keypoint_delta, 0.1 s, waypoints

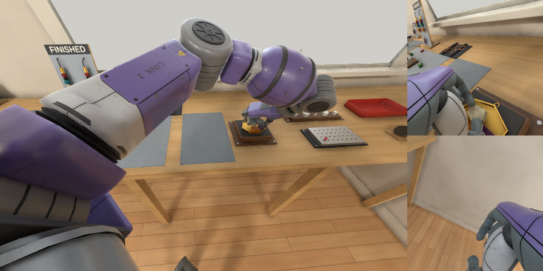R 650 226 -94, 0 100 0, 99 0 -11, 16, tips 17 25 107, 17 69 108, 6 43 74, -10 40 66. L 195 344 404, 5 97 24, 90 6 -43, 12, tips 17 -28 107, 18 -65 109, 6 -45 63, -10 -43 55. Base. Head 40 46. Camera 392, 0 71 70, 100 0 0

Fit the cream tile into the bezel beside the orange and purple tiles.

R500500499494499502503500501t500500500i500500500m500500500r500500500 L500506500489500505511501495t500495497i501509496m500500500r500501501 B500500500 E497500
